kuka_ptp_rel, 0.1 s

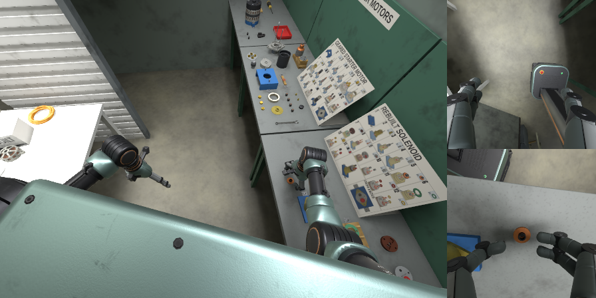R joints 18 -2 59 -1 -75 -28, 505 -219 833, 2 1 -100, 87 49 2, 44, tips 0 -31 129, 12 30 131, -12 30 130. L joints -27 44 123 38 -88 113, 293 360 979, 0 0 -100, 0 -100 0, 126, tips 0 75 145, 12 -74 147, -12 -74 147. Torso joints 915. Base. Camera 118 18 1660, 49 12 -86, 25 -97 0

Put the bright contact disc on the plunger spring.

R: GRIP(43.5)
